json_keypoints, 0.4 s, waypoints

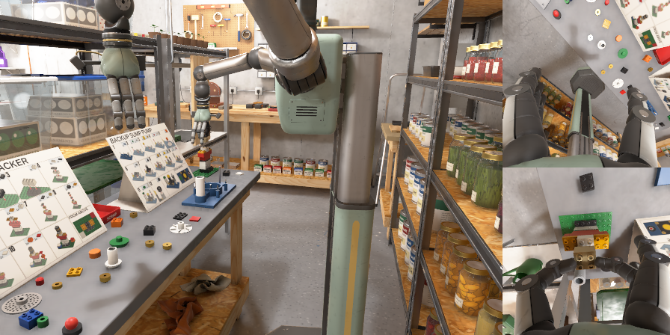R 498 -599 173, -1 0 -100, 21 98 0, 25, tips 0 -23 129, 23 78 145, 0 19 131, -23 78 145. L 464 386 398, 0 -1 -100, 54 -84 0, 126, tips 0 76 145, 23 -74 147, 0 -74 147, -23 -74 147. Base. Camera 111 1192 502, 8 -96 -25, -100 -9 1
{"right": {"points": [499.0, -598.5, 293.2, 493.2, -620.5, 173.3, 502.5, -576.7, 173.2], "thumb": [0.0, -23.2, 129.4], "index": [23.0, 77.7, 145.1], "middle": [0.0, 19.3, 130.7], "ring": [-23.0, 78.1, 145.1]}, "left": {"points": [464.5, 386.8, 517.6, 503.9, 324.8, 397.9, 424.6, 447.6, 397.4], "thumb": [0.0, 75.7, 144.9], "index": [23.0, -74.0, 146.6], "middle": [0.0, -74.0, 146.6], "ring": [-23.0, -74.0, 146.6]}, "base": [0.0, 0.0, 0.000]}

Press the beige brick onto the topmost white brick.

{"right": {"points": [495.8, -597.0, 274.1, 491.3, -611.7, 154.2, 497.8, -582.3, 154.1], "thumb": [0.0, -11.7, 122.9], "index": [23.0, 78.3, 144.3], "middle": [0.0, 2.3, 122.8], "ring": [-23.0, 78.1, 145.2]}, "left": {"points": [464.4, 386.8, 517.7, 503.7, 324.7, 398.0, 424.5, 447.4, 397.5]}}
